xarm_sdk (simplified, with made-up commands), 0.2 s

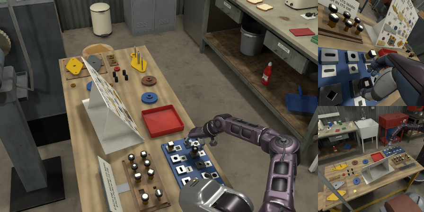R 600 -230 892, 0 1 -100, 73 69 0, 38, tips 12 14 104, 20 65 105, 5 64 106, -8 34 55, -18 33 49. Base. Camera -149 196 1843, 72 -25 -65, -33 -94 1
arm.set_servo_cartesian([600.4, -230.1, 892.0, 179.7, -0.4, 133.5])
arm.set_gripper_position(396)
arm.move_thumb(12.3, 14.1, 104.4)
arm.move_index(19.6, 64.6, 104.9)
arm.move_middle(5.0, 63.8, 105.6)
arm.move_ring(-8.0, 33.6, 54.9)
arm.move_little(-17.8, 33.0, 48.8)
base.move(0.0, 0.0, 0.0)

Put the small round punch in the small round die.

arm.set_servo_cartesian([600.1, -201.1, 912.3, 179.7, -0.5, 136.0])
arm.set_gripper_position(393)
arm.move_thumb(12.2, 13.8, 104.4)
arm.move_index(19.5, 64.6, 104.9)
arm.move_ring(-8.0, 34.2, 55.3)
arm.move_little(-17.8, 33.0, 49.8)
